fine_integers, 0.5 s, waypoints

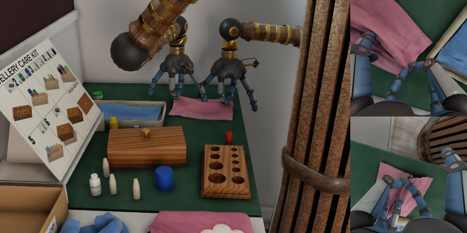R 431 -41 44, 0 0 -100, -39 92 0, 0, tips 0 -10 175, 116 0 177, 0 9 173, -116 0 177. L 583 90 44, 0 1 -100, -60 80 1, 0, tips 0 10 175, 116 0 177, 0 -9 173, -116 0 177. Base. Camera -606 882 652, 75 -49 -44, -55 -83 -1
43067,-4098,4400,6324,-30756,-14,0,0,-1031,17493,11588,-1,17687,8,888,17296,-11609,-40,17673,58334,9014,4409,9962,-29787,-120,0,0,995,17494,11614,-15,17665,35,-900,17286,-11594,2,17699,0,0,0

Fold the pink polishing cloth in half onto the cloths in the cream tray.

43063,-4140,4948,6454,-30715,-5,0,0,-79,16840,11577,-1,17695,8,-457,16423,-11611,-25,17722,58317,9040,4979,9829,-29821,-124,0,0,81,16889,11573,-14,17683,39,434,16399,-11601,3,17705,-3,4,3
